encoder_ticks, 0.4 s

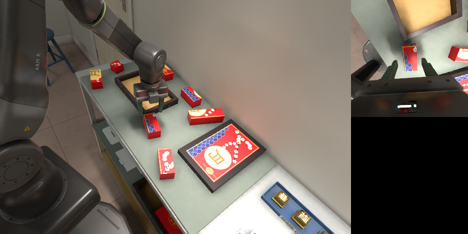R joints 0 37 101 0 41 -54, 484 -61 107, 0 0 -100, 81 -58 0, 65. Torso joints 479. Camera 54 -410 668, 60 33 -73, 57 -82 9
2042,2470,3200,2051,2519,1431,65,479

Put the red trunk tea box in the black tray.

2054,2474,3206,2050,2511,1424,65,479
